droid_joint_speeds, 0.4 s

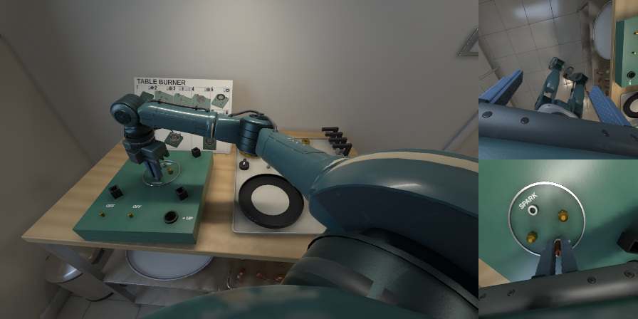R joints 76 21 -69 70 72 -99 110, 563 -121 944, 1 0 -100, -90 -43 -1, 10. L joints 155 57 -116 116 -47 104 -104, 309 251 1210, 0 0 -100, 34 -94 0, 110. Torso joints 397. Base. Head -41 40. Camera 94 -56 1334, 58 -50 -64, -65 -76 0

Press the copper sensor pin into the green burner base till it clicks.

[0.00, 0.01, 0.01, 0.01, 0.00, 0.01, 0.00, 0.80, 0.00, 0.00, 0.00, 0.01, 0.00, 0.00, 0.00, 0.00, 0.002, 0.000, 0.000, 0.000, 0.00, 0.00]
